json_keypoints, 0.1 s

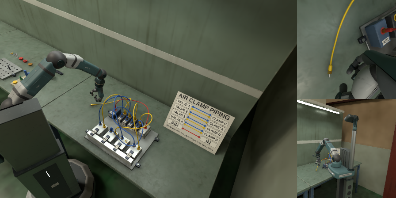R 181 -472 99, 46 58 -68, -70 -24 -67, 16, tips 17 25 106, 17 68 108, 6 44 75. Base. Camera -877 -121 1156, 54 -47 -70, -59 -80 9
{"arm": {"points": [126.1, -541.8, 180.1, 193.4, -468.1, 111.0, 168.3, -476.7, 86.8], "thumb": [17.0, 25.1, 106.2], "index": [17.3, 68.5, 107.6], "middle": [6.3, 43.6, 74.7]}, "base": [0.0, 0.0, 0.000]}

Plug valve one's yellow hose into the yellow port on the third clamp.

{"arm": {"points": [125.3, -539.5, 179.3, 197.3, -469.9, 110.8, 170.0, -473.5, 87.8], "thumb": [16.7, 24.9, 106.3], "index": [17.3, 68.4, 107.6], "middle": [6.0, 43.6, 74.4]}}
